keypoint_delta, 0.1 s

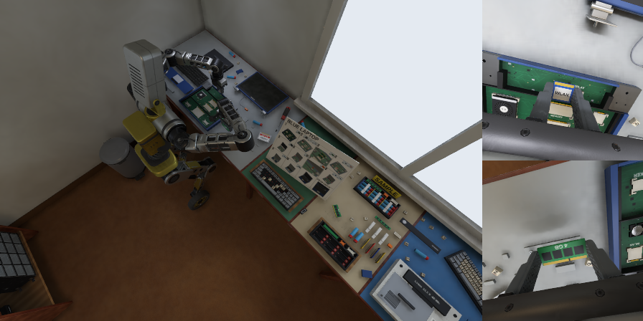R -116 1189 774, -1 100 0, -67 -1 75, 67. L -166 1190 1056, 0 100 0, 67 0 -74, 29. Base. Camera 1268, -2 91 41, 100 2 0

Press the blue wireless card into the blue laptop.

R500500500493500508507500493 L505499441480500520519501477 B500500500
